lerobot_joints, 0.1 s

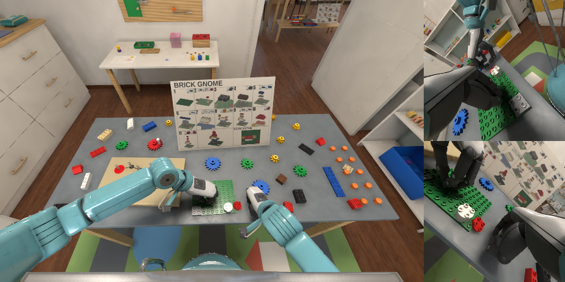R joints -11 19 -31 121 -14 -63 35, 334 -139 6, 2 1 -100, 100 9 2, 0, tips 18 37 106, 18 58 108, 6 43 74. L joints 33 28 -62 101 57 -56 -34, 349 21 24, 1 -3 -100, -6 100 -3, 0, tips 15 -41 124, 23 -53 124, 7 -55 125. Torso joints 324. Base. Head 0 52. Camera 136 0 633, 62 0 -78, 0 -100 0
{"right_j1.pos": -10.5, "right_j2.pos": 19.3, "right_j3.pos": -30.8, "right_j4.pos": 120.5, "right_j5.pos": -13.5, "right_j6.pos": -63.3, "right_j7.pos": 34.9, "right_grip.pos": 0, "right_thumb_x.pos": 17.7, "right_thumb_y.pos": 36.6, "right_thumb_z.pos": 106.3, "right_index_x.pos": 18.3, "right_index_y.pos": 57.9, "right_index_z.pos": 108.1, "right_middle_x.pos": 5.9, "right_middle_y.pos": 43.0, "right_middle_z.pos": 73.6, "left_j1.pos": 33.3, "left_j2.pos": 28.2, "left_j3.pos": -62.1, "left_j4.pos": 100.9, "left_j5.pos": 57.0, "left_j6.pos": -56.0, "left_j7.pos": -34.2, "left_grip.pos": 0, "left_thumb_x.pos": 15.1, "left_thumb_y.pos": -40.6, "left_thumb_z.pos": 123.7, "left_index_x.pos": 23.2, "left_index_y.pos": -53.1, "left_index_z.pos": 124.5, "left_middle_x.pos": 6.6, "left_middle_y.pos": -54.9, "left_middle_z.pos": 124.5, "t1.pos": 323.6, "forward.pos": 0.0, "left.pos": 0.0, "turn_left.pos": 0.0, "pan.pos": 0.0, "tilt.pos": 51.6}

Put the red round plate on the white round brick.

{"right_j1.pos": -10.5, "right_j2.pos": 19.7, "right_j3.pos": -30.2, "right_j4.pos": 122.7, "right_j5.pos": -11.8, "right_j6.pos": -64.6, "right_j7.pos": 34.7, "right_grip.pos": 13, "right_thumb_x.pos": 17.2, "right_thumb_y.pos": 25.9, "right_thumb_z.pos": 107.3, "right_index_x.pos": 16.8, "right_index_y.pos": 68.6, "right_index_z.pos": 107.6, "right_middle_x.pos": 5.8, "right_middle_y.pos": 43.2, "right_middle_z.pos": 74.0, "left_j1.pos": 33.0, "left_j2.pos": 28.0, "left_j3.pos": -62.5, "left_j4.pos": 99.3, "left_j5.pos": 56.7, "left_j6.pos": -55.7, "left_j7.pos": -35.0, "left_grip.pos": 13, "left_thumb_x.pos": 15.2, "left_thumb_y.pos": -33.3, "left_thumb_z.pos": 125.7, "left_index_x.pos": 24.3, "left_index_y.pos": -60.0, "left_index_z.pos": 127.1, "left_middle_x.pos": 7.4, "left_middle_y.pos": -58.8, "left_middle_z.pos": 127.3, "t1.pos": 323.0, "forward.pos": 0.1, "left.pos": -0.2, "turn_left.pos": 0.0, "pan.pos": 0.0, "tilt.pos": 51.6}
